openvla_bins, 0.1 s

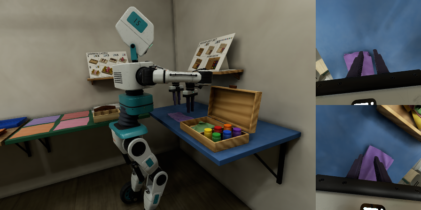R 258 44 1288, 5 97 25, -74 21 -64, 37. L 179 -12 1504, 8 98 19, 94 -14 31, 32. Base. Camera 1234, -8 -97 -23

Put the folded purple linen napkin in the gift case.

124 126 129 126 118 125 79 125 124 131 128 130 128 72 128 128 128
